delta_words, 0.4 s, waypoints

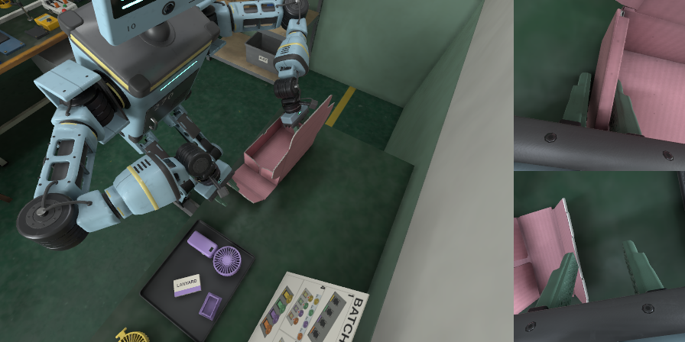R -71 730 341, 37 93 -4, -59 20 -78, 50. L 199 793 640, 39 86 -32, -62 -1 -78, 20. Base. Camera 1596, 2 86 51, 100 -2 0

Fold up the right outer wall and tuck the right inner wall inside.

R left 2 down 52 near 5 tipaway 7 tipright 2 L down 8 away 1 tipright 1
